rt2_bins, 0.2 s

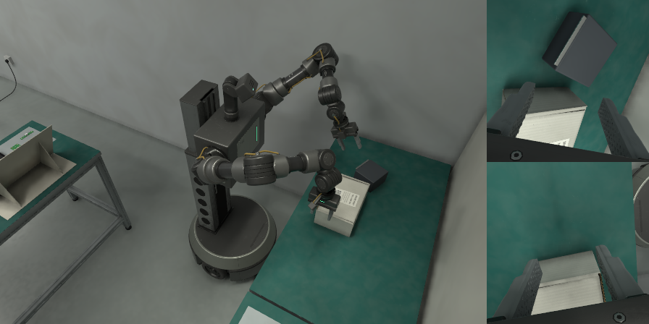R 560 -195 949, 0 0 -100, -100 2 0, 60. L 556 240 951, 51 -1 -86, 86 -2 51, 70. Base. Camera 710 -1060 2097, -35 61 -71, 88 47 -3

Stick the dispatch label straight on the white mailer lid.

1 128 128 128 128 128 128 116 128 128 128 128 128 128 92 128 128 128
